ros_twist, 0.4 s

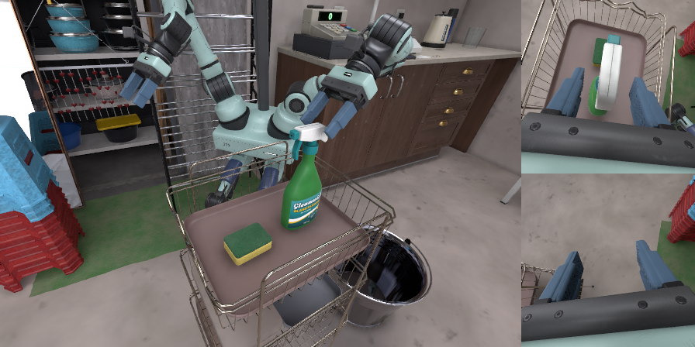R 381 -195 910, 65 -29 -71, -41 -91 0, 70. L 402 307 931, 57 -42 -71, -60 -80 0, 60. Camera 903 351 1133, -79 -26 -56, -34 94 4

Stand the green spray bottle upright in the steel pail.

right_twist: {linear: {x: 0.000, y: 0.000, z: 0.000}, angular: {x: 0.00, y: 0.00, z: 0.00}}
right_gripper: {position: 0.070}
left_twist: {linear: {x: 0.026, y: -0.018, z: -0.031}, angular: {x: 0.00, y: 0.00, z: 0.00}}
left_gripper: {position: 0.060}
